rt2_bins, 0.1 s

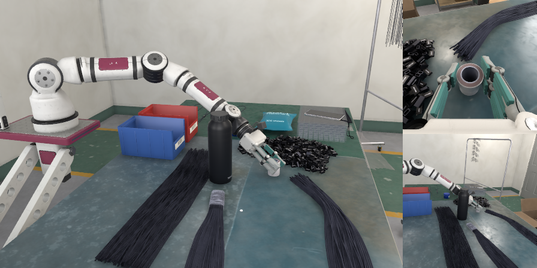R 351 -832 42, -36 -76 -55, -91 42 2, 39. Camera -723 -905 575, 89 28 -36, 29 -96 -3

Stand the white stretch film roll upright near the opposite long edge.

0 128 128 128 129 128 128 193
